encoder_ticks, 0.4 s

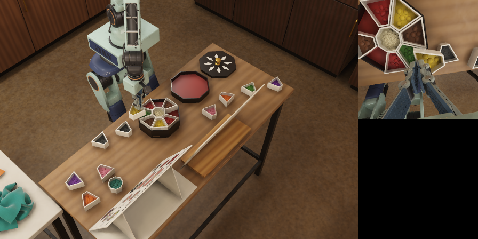R joints 14 19 -23 133 14 30 -54, 310 -196 131, 0 0 -100, 10 -99 0, 2. Torso joints 413. Base. Camera 1196 -950 1479, -41 47 -78, 75 66 1
2210,2265,1791,3563,2207,2390,1436,2,413,0,0,2048

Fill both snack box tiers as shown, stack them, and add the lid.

2108,2199,1902,3653,2119,2352,1326,0,413,0,0,2048
